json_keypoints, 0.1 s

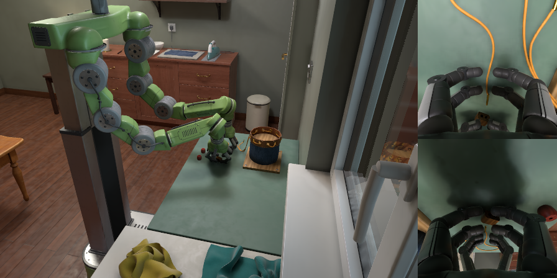R 486 108 808, 0 36 -93, -100 -1 -1, 11, tips 19 -14 131, 18 14 130, -18 14 131, -18 -14 131. L 490 212 798, 0 2 -100, 100 0 0, 15, tips 18 16 131, 18 -15 130, -18 -15 130, -18 15 130. Base. Camera 758 -1137 1638, -22 84 -49, 97 25 0
{"right": {"points": [485.6, 64.7, 920.0, 501.7, 108.3, 808.3, 470.3, 108.1, 808.1], "thumb": [18.7, -14.0, 130.6], "index": [18.4, 13.5, 130.2], "middle": [-18.4, 14.1, 130.5], "ring": [-18.4, -14.2, 130.8]}, "left": {"points": [490.7, 210.2, 917.5, 508.0, 212.1, 797.5, 472.9, 212.2, 797.6], "thumb": [18.3, 15.7, 130.6], "index": [18.4, -15.4, 130.5], "middle": [-18.4, -15.4, 130.3], "ring": [-18.4, 15.3, 130.3]}, "base": [0.0, 0.0, 0.000]}

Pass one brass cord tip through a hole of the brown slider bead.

{"right": {"points": [484.4, 65.0, 917.1, 500.5, 108.0, 805.1, 468.7, 107.8, 804.9], "thumb": [18.7, -14.6, 130.7], "index": [18.4, 13.2, 130.7], "middle": [-18.4, 19.7, 134.4], "ring": [-18.4, -14.5, 131.0]}, "left": {"points": [493.2, 204.8, 917.8, 510.9, 204.9, 797.8, 475.3, 206.6, 797.8], "thumb": [18.3, 15.4, 131.1], "index": [18.4, -15.4, 130.9], "middle": [-18.4, -14.9, 130.9], "ring": [-18.4, 15.3, 131.1]}}
